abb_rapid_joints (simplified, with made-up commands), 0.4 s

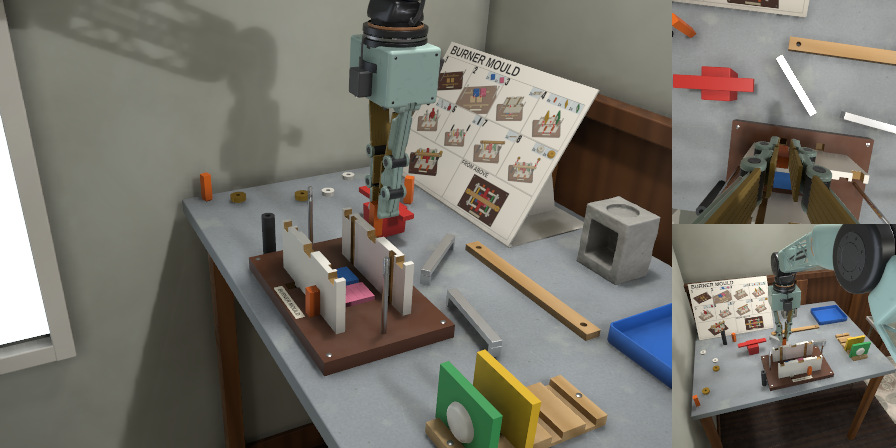R joints -5 59 57 0 65 4, 1041 96 137, -2 0 -100, 1 -100 0, 15. Torso joints 123. Base. Camera 581 -729 571, 37 81 -45, 91 -41 0
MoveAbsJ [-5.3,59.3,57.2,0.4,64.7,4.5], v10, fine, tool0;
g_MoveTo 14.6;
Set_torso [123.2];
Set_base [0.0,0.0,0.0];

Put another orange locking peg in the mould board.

MoveAbsJ [-5.5,60.6,59.9,0.2,59.6,4.7], v150, fine, tool0;
g_MoveTo 0.0;
Set_base [0.1,0.0,0.0];
